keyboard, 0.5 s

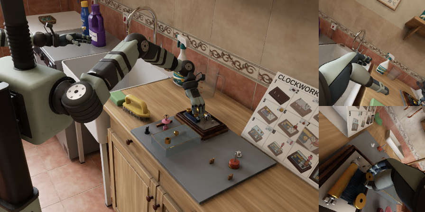R 180 690 1100, 1 100 0, 40 0 -92, 18, tips 12 24 104, 20 54 105, 6 54 105, -8 35 47. L -342 490 1414, 93 15 -33, -33 0 -94, 81, tips 13 10 103, 18 -89 104, 3 -89 105, -11 -90 102. Base. Camera 761, 2 51 86, 100 -3 0

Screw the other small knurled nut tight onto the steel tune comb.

R> w1 e3 x10 thumb -1 -10 3 index 1 5 2 middle 0 6 2 ring 0 1 -1 L> s1
